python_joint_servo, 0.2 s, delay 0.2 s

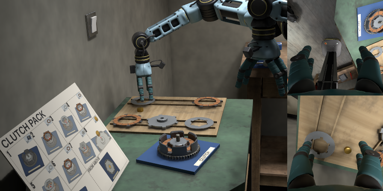R joints 47 106 -77 71 -68 67 93, 249 -700 69, 0 1 -100, 66 76 1, 112, tips 19 -67 132, 19 66 131, -19 66 132, -19 -66 131. L joints 99 2 -81 84 -82 100 -7, 404 -77 250, 0 0 -100, 0 -100 0, 112, tips 19 66 131, 19 -66 131, -19 -66 131, -19 66 131. Torso joints 736. Base. Camera 1408 483 628, -66 -68 -33, -70 71 -8
right.servo_j([0.814, 1.849, -1.349, 1.245, -1.185, 1.164, 1.621])
right.gripper.move(0.112)
right.move_thumb(0.019, -0.067, 0.132)
right.move_index(0.019, 0.066, 0.131)
right.move_middle(-0.019, 0.066, 0.132)
right.move_ring(-0.019, -0.066, 0.131)
left.servo_j([1.733, 0.041, -1.413, 1.471, -1.424, 1.747, -0.114])
left.gripper.move(0.112)
left.move_thumb(0.019, 0.066, 0.131)
left.move_index(0.019, -0.066, 0.131)
left.move_middle(-0.019, -0.066, 0.131)
left.move_ring(-0.019, 0.066, 0.131)
torso.move(0.736)
base.move(0.000, 0.000, 0.000)

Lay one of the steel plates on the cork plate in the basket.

right.servo_j([0.799, 1.770, -1.419, 0.993, -1.089, 1.156, 1.485])
left.servo_j([1.732, 0.042, -1.413, 1.472, -1.424, 1.748, -0.115])
